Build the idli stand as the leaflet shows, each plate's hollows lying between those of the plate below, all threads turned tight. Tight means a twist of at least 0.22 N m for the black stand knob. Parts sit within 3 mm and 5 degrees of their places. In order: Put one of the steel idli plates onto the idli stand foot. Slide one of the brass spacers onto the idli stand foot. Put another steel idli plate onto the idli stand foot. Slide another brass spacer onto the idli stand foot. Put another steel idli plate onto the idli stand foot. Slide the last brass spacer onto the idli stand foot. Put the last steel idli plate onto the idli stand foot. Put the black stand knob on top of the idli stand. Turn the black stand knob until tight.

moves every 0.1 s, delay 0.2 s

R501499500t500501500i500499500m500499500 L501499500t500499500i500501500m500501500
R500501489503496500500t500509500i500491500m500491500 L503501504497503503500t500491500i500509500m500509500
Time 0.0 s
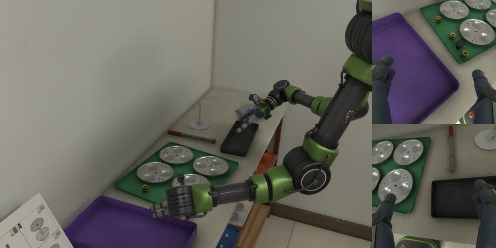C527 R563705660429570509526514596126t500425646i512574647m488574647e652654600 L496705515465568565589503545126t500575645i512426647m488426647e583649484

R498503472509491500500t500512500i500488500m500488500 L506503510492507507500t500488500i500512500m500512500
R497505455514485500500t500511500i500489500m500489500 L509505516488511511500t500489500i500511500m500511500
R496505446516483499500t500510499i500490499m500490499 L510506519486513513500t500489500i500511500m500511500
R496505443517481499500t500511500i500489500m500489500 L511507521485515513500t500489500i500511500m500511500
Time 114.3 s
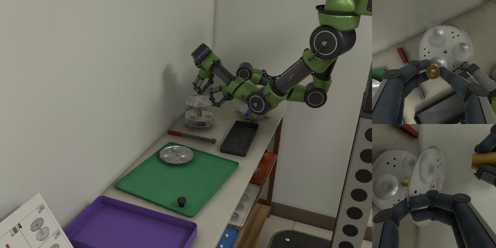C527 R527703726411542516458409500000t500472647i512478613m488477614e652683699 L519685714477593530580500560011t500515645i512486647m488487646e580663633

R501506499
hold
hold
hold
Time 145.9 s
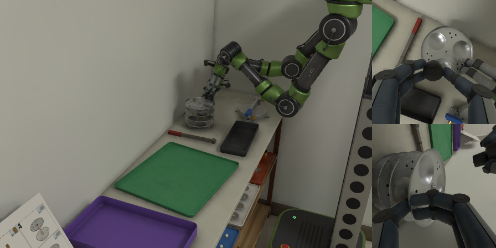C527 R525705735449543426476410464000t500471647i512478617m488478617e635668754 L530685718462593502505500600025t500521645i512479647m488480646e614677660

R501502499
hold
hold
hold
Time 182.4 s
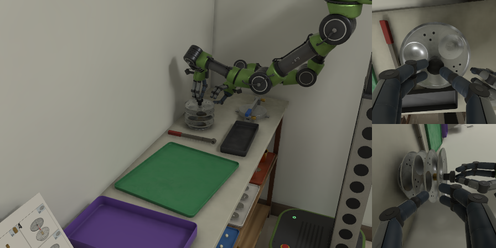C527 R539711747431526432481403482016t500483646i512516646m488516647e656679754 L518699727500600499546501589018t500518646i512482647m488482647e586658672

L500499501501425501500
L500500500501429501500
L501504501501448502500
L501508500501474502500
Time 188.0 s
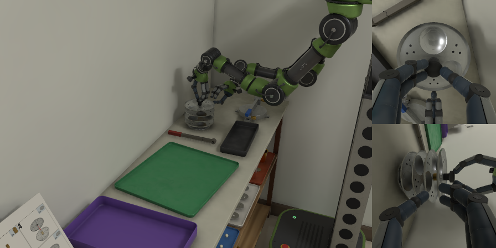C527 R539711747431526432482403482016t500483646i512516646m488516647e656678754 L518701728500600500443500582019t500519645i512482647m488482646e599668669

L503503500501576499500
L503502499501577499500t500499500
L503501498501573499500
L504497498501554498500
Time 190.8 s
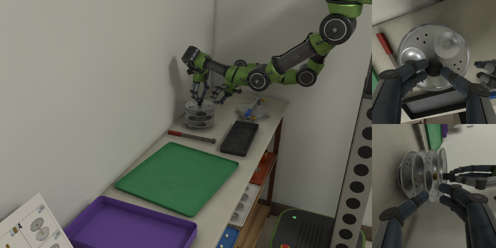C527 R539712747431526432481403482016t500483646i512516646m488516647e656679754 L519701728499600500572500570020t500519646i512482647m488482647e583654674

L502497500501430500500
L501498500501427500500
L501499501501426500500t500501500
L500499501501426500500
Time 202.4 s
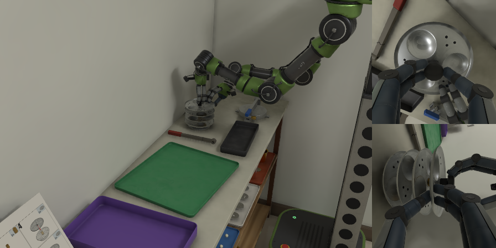C527 R530711739431526432481403482000t500491645i512506646m488506646e650676753 L518704727500600500484500599023t500521645i512482647m488480646e596666669

L502504499500503500500i500517493
L502505499500518500500t500474488i500519492m500521492
L502505499500537500500t500472487i500521491m500523491
L502504498500551500500t500470485i500523490m500524490
L502504498500559499500
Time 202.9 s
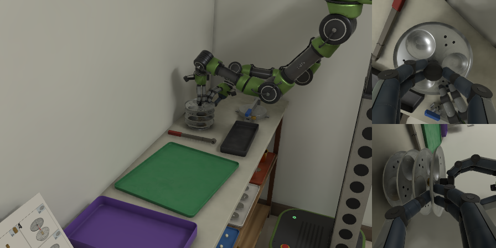C527 R530711739431526432481403482000t500491645i512506646m488506646e650676753 L518704728500600500489500599022t500521645i512482646m488480646e595666669

L502504498500562499500
L502504498500560499500
L503504498501544499500
hold
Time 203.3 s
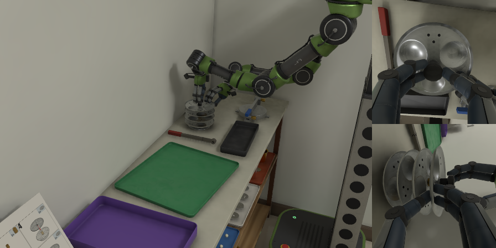C527 R530711739431526432482403482000t500491645i512506646m488506646e650676753 L519704728499600499545501589022t500520645i512482646m488480646e587659672

hold
L502504498500505499500
hold
hold
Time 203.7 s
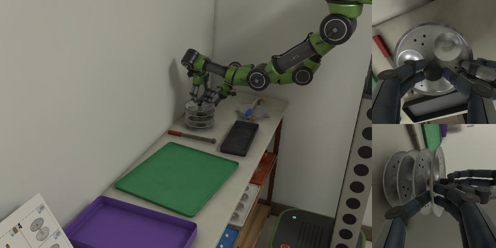C527 R530712738431526432482403482000t500491645i512506646m488506646e650676753 L519704728499600501574500568022t500520645i512482646m488480646e583653675

hold
L502501498t500477490i500518493m500518493
L502498498500498500500t500492497i500506498m500507498
L502498498500486500500t500501500i500499500m500499500
L502498499500472500500t500502500i500498500m500498500
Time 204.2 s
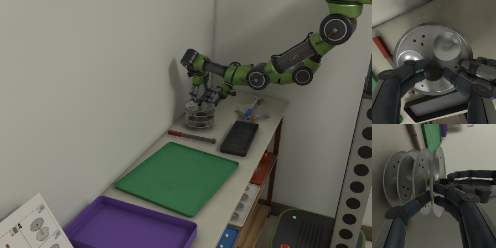C527 R530712738431526432482403482000t500491645i512506646m488506646e650676753 L519704727500600501575500566022t500520645i512482646m488480646e582653675

L502499499500461500500t500503500i500497500m500497500
L502499499500457500500t500503500i500496500m500496500
L502499500500468500500t500505500i500493500m500495500
L502498500501481500500t500505500
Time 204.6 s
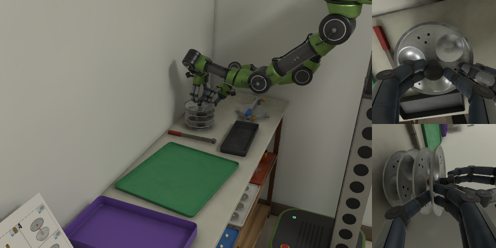C527 R530711739431526432482403482000t500491645i512506646m488506646e650676753 L518704727500600500558500582028t500524645i512479646m488478646e585657673

Lt500503500i500496500
L501499500
hold
hold
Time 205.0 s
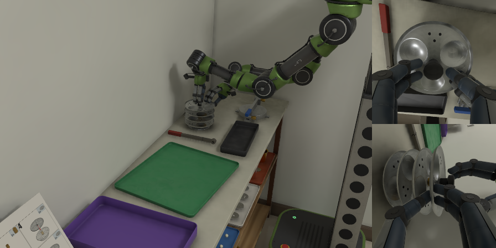C527 R530711739431526432482403482000t500491645i512506646m488506646e650676753 L519704727500600500533500595039t500529645i512473647m488473646e589661671

Lt500497500i500504500m500504500
Lt500496500i500505500
Lm500504500
Lt500496500i500505500m500504500
Lt500496500i500505500m500504500
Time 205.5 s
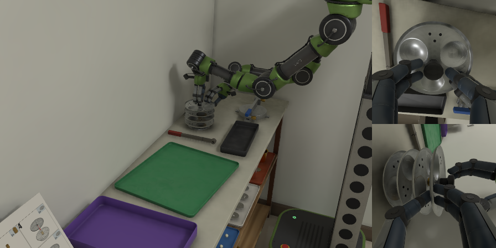C527 R530711739431526432482403482000t500491645i512506646m488506646e650676753 L519704727500600501532499595034t500527645i512475647m488475646e589661670

Li500505500m500504500
Lt500501500i500501500m500504500
Lt500495499i500504499m500503499
Lt500484494i500513495m500512496
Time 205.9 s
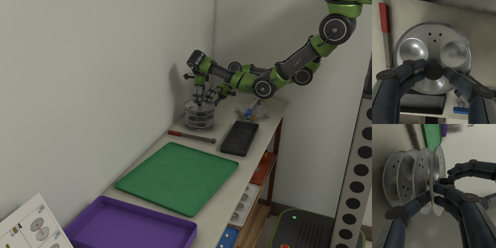C527 R530712739431526432481403482000t500491645i512506646m488506646e650676753 L519704727500600500532500595027t500524645i512480647m488480647e589661671

Lt500473488i500521492m500520492
Lt500471486i500523490m500522491
L502502500m500522491
L502504500500502500500t500473487i500523490
L502504499500515500500
L502504499500529500500i500523491
L502504499500540500500
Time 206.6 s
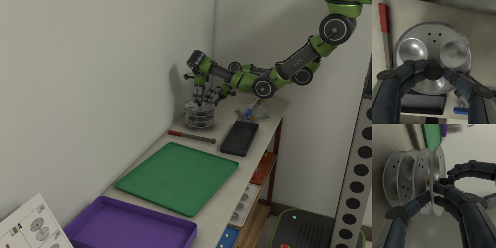C527 R530711739431526432482403482000t500491645i512506646m488506646e650676753 L519704727500600500533500594022t500520644i512481646m488481646e589661671

L502504499500543500500
L502504499500533499500
L502504499500520499500
hold
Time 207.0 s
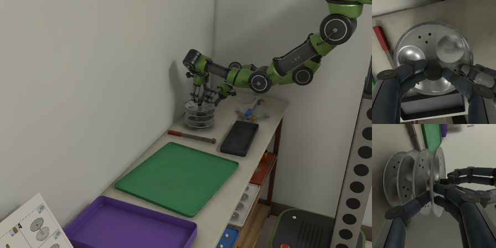C527 R530711738431526432482403482000t500491645i512506646m488506646e650676753 L519704727499600500567500574022t500520644i512481646m488481646e585656673

hold
hold
Rt500512494i500497499
Rt500509495i500498499m500497498 L502503498t500480492i500518494m500517494
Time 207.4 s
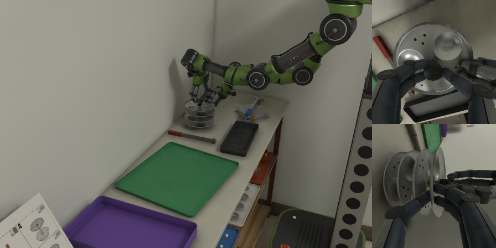C527 R530711738431526432482403482000t500491645i512506646m488506646e650676753 L519704727500600500574500567022t500520644i512481646m488481646e582653675

Rt500503499i500499500m500499500 L502502498t500493498i500506499m500506499
Rt500499500i500501500m500501500 L502499498t500501500i500499500m500499500
Rt500498500i500502500m500502500 L502495499t500502500i500498500m500498500
R502499502t500497500i500504500m500504500 L502489499t500503500i500497500m500497500
R509499508t500497499i500505500m500505500 L502476499t500503500i500496500m500496500
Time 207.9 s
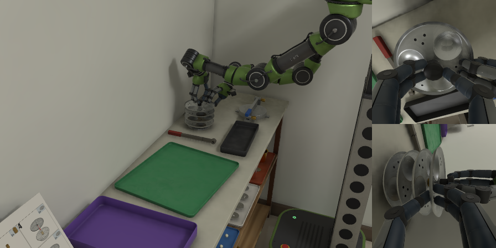C527 R530711738431526432482403482000t500489646i512507646m488506646e650676753 L519704727500600500575500566024t500522644i512480646m488481646e582653675

R518499516t500493499i500509500m500509500 L502465499t500513501i500486500m500486500
R524500523t500494500 L502470499t500517501i500482500m500481500
R526500525t500497500 L502481500
R519500518 L501492500m500491500
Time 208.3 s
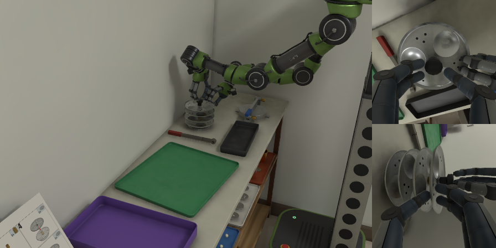C527 R532711741431526432482403482010t500485645i512512646m488511646e651677753 L519699727500600500575500566035t500527644i512474647m488475646e582653675

R511500510
hold
Lt500501500
hold
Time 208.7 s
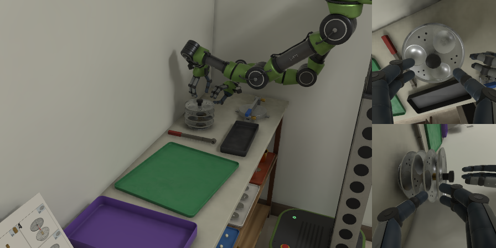C527 R539711747431526432482403482018t500481645i512517646m488516646e656679754 L519694727500600500575500566064t500541645i512460646m488460646e581652675

hold
hold
hold
hold
R501500500
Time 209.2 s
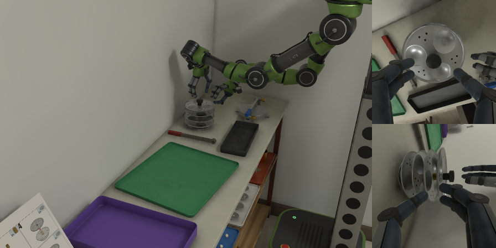C527 R539711747431526432482403482018t500482645i512517646m488517646e656679754 L519694727500600500575500566065t500542645i512460646m488460646e581652675

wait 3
R515486514505500496500t500491500i500510500m500510500 L514498504504500506500t500507500i500493500m500493500
R528474528509500492500t500483500i500518500m500518500 L527496508507500512500
R539462540513500488500t500481500i500519500m500520500 L538496509510500517500
R542460542514500487500 L543494505512500519500
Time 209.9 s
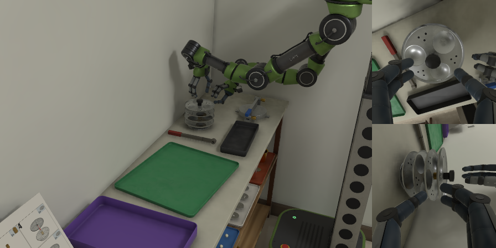C527 R541710749432529433480404480026t500477645i512521646m488521646e657679754 L520694728498600502575500566071t500545645i512457647m488457646e582653675

R532470532510500490500m500507500 L543495493512500519500
R518483518506500494500 L542497478512500518500
L537499461510500516500
L533500449509500514500
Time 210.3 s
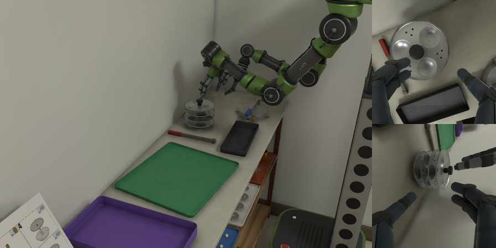C527 R553700761436545438468411468058t500462645i512537646m488537646e659679756 L533692729478596515574507566078t500548645i512453646m488453646e599668669

R501499500 L530500442508500512500
L528500442507500511500
L521500457505500508500
hold
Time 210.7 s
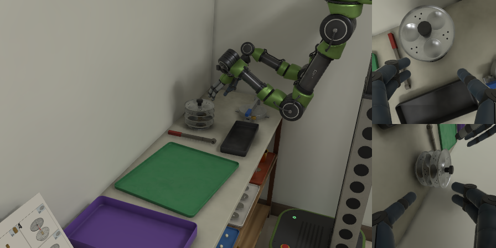C527 R553699762437547438467412467059t500461645i512537646m488537646e659679756 L542692713463590525573511567078t500548645i512453646m488453646e617679655

L505500491
hold
hold
hold
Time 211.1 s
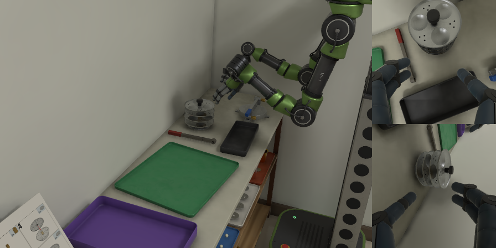C527 R554699762437547438467412467059t500461645i512537646m488537646e659679756 L545692705458586529572512568078t500548645i512453646m488453646e627682649

hold
hold
R502499499
R501499499
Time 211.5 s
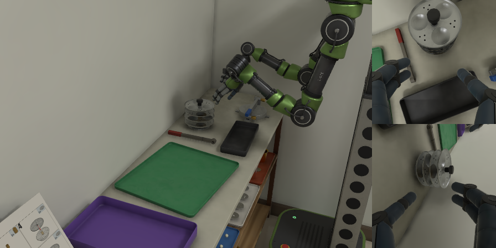C527 R553699762437547438467412467059t500461645i512537646m488537646e659679756 L545692705459586528572512568078t500548645i512453646m488453646e627682649

R501499499
hold
hold
hold
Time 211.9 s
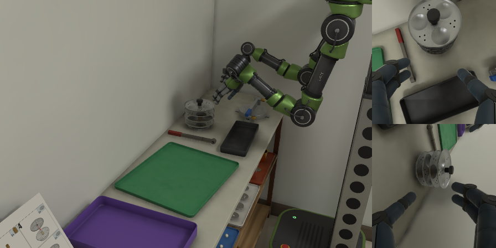C527 R553699761437547438467412467059t500461645i512537646m488537646e659679756 L545693705459587528572512568078t500548645i512453646m488453646e627682649

hold
hold
hold
hold
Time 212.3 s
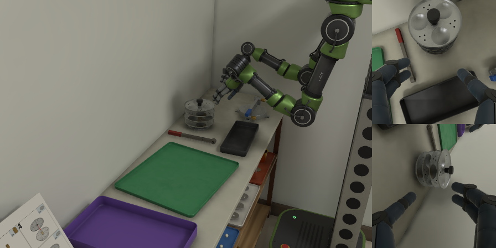C527 R554699761437547438467412467059t500461645i512537646m488537646e659679756 L545692705459587528572512568078t500548645i512453646m488453646e627682649

done
